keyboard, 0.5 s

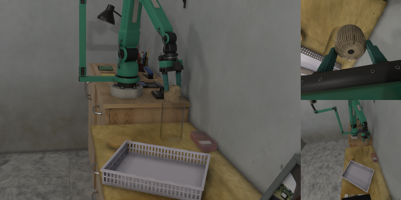R 123 359 1441, 14 98 -15, 74 0 68, 69. Camera 1314, 2 28 96, 100 -6 0

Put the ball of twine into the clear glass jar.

> d1 r23 s83 e8 x9
